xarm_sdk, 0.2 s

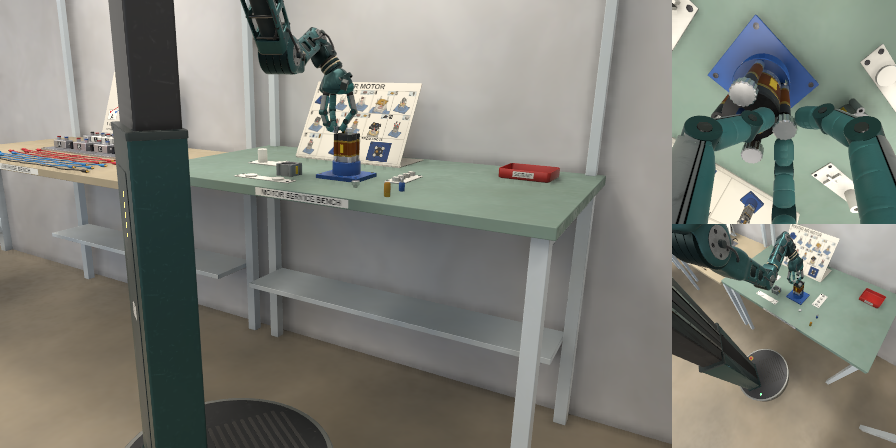R 453 307 1002, 0 1 -100, -73 68 1, 22, tips 0 -18 152, 17 10 152, -17 10 152. Base. Camera -300 -1185 1166, 43 86 -26, 89 -45 0
arm.set_servo_cartesian([452.9, 306.6, 1002.1, 179.6, 0.2, -133.1])
arm.set_gripper_position(126)
arm.move_thumb(0.0, -18.4, 151.9)
arm.move_index(17.3, 10.0, 152.2)
arm.move_middle(-16.8, 9.7, 151.5)
base.move(0.0, 0.0, 0.0)

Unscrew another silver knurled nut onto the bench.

arm.set_servo_cartesian([453.6, 306.1, 1001.3, 180.1, -0.1, -145.3])
arm.set_gripper_position(93)
arm.move_thumb(0.0, -16.5, 151.9)
arm.move_index(13.3, 8.0, 152.2)
arm.move_middle(-14.3, 8.2, 152.1)
